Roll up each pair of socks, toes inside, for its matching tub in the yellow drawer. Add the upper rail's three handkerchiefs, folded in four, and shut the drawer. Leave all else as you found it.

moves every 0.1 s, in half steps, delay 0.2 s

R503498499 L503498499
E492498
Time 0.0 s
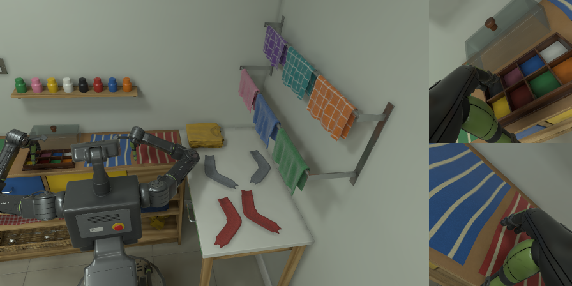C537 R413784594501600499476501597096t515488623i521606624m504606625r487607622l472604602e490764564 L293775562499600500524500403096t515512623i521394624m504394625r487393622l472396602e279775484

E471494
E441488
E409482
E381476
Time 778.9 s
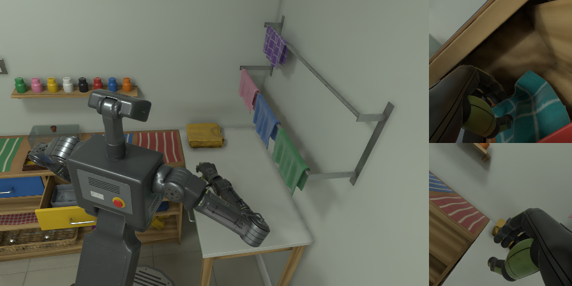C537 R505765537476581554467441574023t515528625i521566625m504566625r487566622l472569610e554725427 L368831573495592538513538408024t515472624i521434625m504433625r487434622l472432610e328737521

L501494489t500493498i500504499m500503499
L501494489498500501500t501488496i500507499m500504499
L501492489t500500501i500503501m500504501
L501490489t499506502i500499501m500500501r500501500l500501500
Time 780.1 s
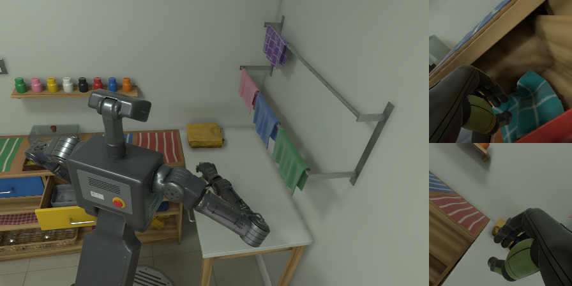C537 R505765537476581554467441574023t515528625i521566625m504566625r487566622l472569610e554725427 L369826567495593537513538408013t515467624i521439625m504439625r487438622l472436610e325734521

L502490493503500501500
L500488494504500501500
L500488494504500501500
L500488494
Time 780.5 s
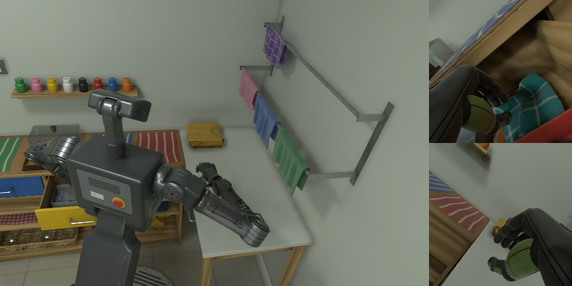C537 R505765537476581554467441574023t515528625i521566625m504566625r487566622l472569610e555725427 L369824566495592540513540409014t515468624i521439625m504439625r487438622l472436610e325734520

L498490494504500501500
L498490494
L498490492502500499500
L496488495504500501500
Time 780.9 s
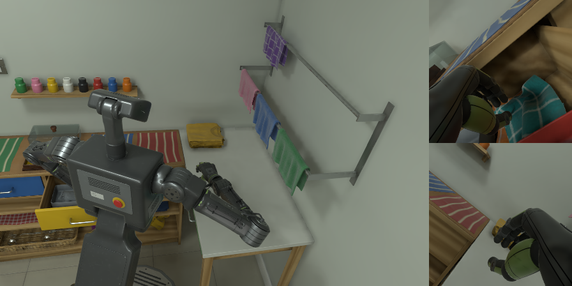C537 R505765537476581554467441574023t515528625i521566625m504566625r487566622l472569610e555725427 L369822565494590542513543410014t515468624i521439625m504439625r487438622l472436610e324733519

L496488495
L496488495
L496488495502500499500
L496490495
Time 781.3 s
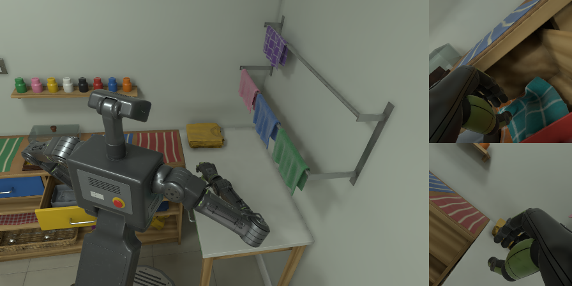C537 R505765537476581554467441574023t515528625i521566625m504566625r487566622l472569610e555725427 L368820564494590544513544411014t515468624i521439625m504439625r487438622l472436610e323733519

L494490495503500501500
L494490495
L494490495
L496490495
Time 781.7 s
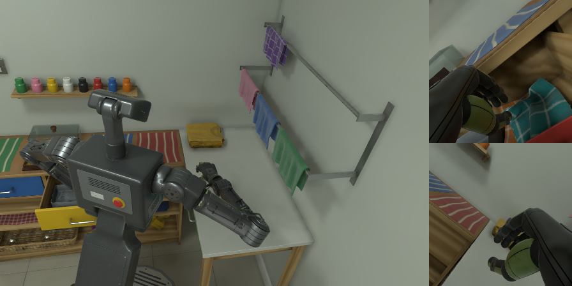C537 R505765537476581554467441574023t515528625i521566625m504566625r487566622l472569610e555725427 L367818563494589545512546412014t515468624i521439625m504439625r487438622l472436610e322731518

L496488495
L494488495
L494490494
L494490494
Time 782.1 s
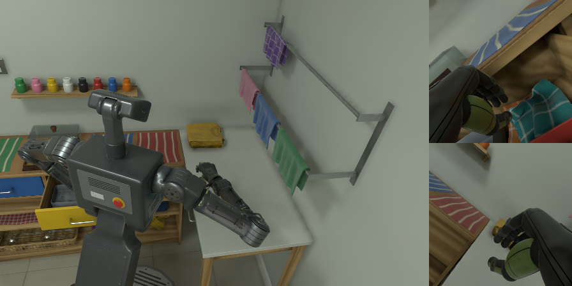C537 R505765537476581554467441574023t515528625i521566625m504566625r487566622l472569610e554725427 L366816562494589545512546412014t515468624i521439625m504439625r487438622l472436610e320730518

L494490495
L494490495497500499500
L494490495
L494488495
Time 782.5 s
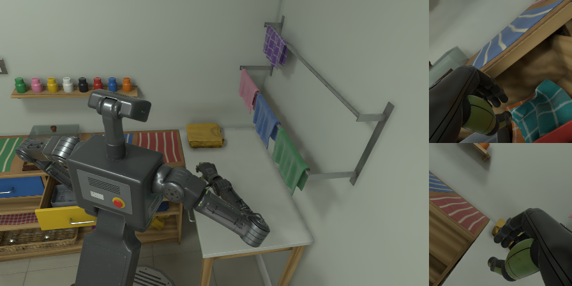C537 R505765537476581554467441574023t515528625i521566625m504566625r487566622l472569610e554725427 L365814561494589545512546412014t515468624i521439625m504439625r487438622l472436610e319728517

L494488495498500501500
L494490495
L494490495497500499500
L492490496
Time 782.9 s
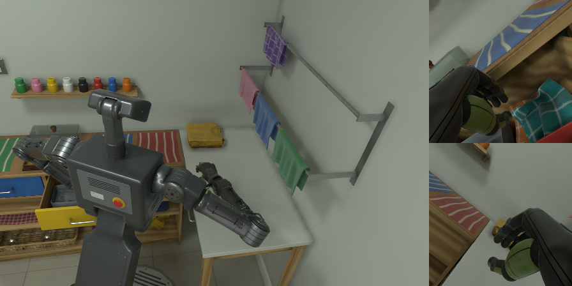C537 R505765537476581554467441574023t515528625i521566625m504566625r487566622l472569610e554725427 L364812560494590543513544411014t515468624i521439625m504439625r487438622l472436610e317725516

L492490496497500499500
L494490495
L494490495498500501500
L492490496496500499500
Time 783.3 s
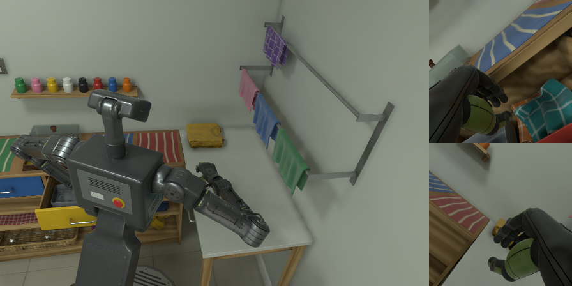C537 R505765537476581554467441574023t515528625i521566625m504566625r487566622l472569610e555725427 L362810559495591542513542410014t515468624i521439625m504439625r487438622l472436610e315723515

L492490496496500499500
L492490496496500499500
L495492497
L497494497498500501500
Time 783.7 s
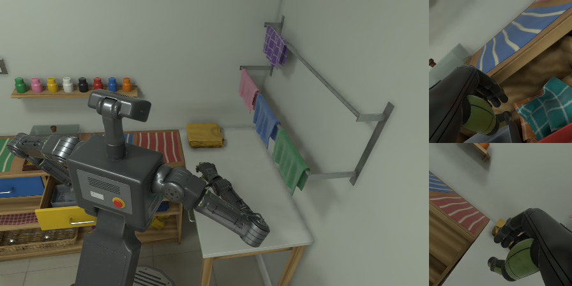C537 R505765537476581554467441574023t515528625i521566625m504566625r487566622l472569610e555725427 L361808558495592539513540409014t515468624i521439625m504439625r487438622l472436610e314720515

L497496499498500501500
hold
hold
hold
